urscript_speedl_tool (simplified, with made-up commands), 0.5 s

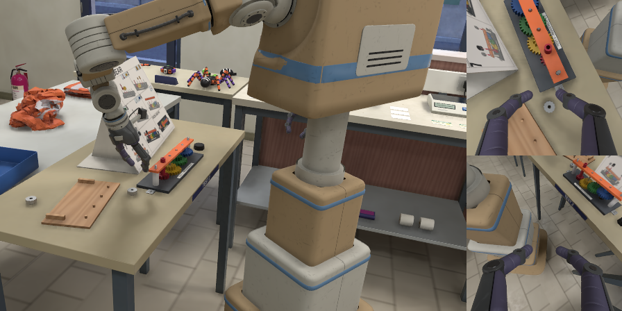R 230 463 1311, -47 77 -43, -67 1 74, 38, tips 0 -27 146, 0 27 146. L -227 518 1114, 25 91 33, 80 0 -59, 38, tips 0 27 146, 0 -27 147. Base. Camera 594, 3 39 92, 100 -7 0

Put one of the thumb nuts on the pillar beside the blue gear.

right: speedl(in_tool([0.000, 0.000, 0.000, 0.00, 0.00, 0.00]), a=5)
right: rq_move(178)
right: set_thumb([0.000, 0.000, 0.000])
right: set_index([0.000, 0.000, 0.000])
left: speedl(in_tool([-0.031, 0.007, 0.006, 0.32, 0.13, -0.63]), a=5)
left: rq_move(179)
left: set_thumb([0.000, 0.000, 0.000])
left: set_index([0.000, 0.000, 0.000])
set_base([0.000, 0.000, 0.000])
